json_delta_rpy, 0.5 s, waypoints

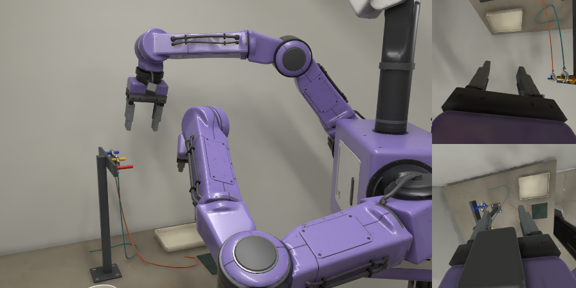R 622 -185 372, 23 -19 -95, -86 -50 -10, 60. L 464 -75 296, 20 -78 -60, 98 19 9, 58. Base. Camera 330 872 566, 9 -97 -22, -100 -9 1

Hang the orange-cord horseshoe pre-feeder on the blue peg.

{"right": {"position": {"x": -1.5, "y": -0.6, "z": -0.7}, "rotation": {"roll": -0.1, "pitch": 0.6, "yaw": -0.1}}, "left": {"position": {"x": 1.5, "y": 0.3, "z": -0.6}, "rotation": {"roll": 0.0, "pitch": 0.1, "yaw": 0.1}}}
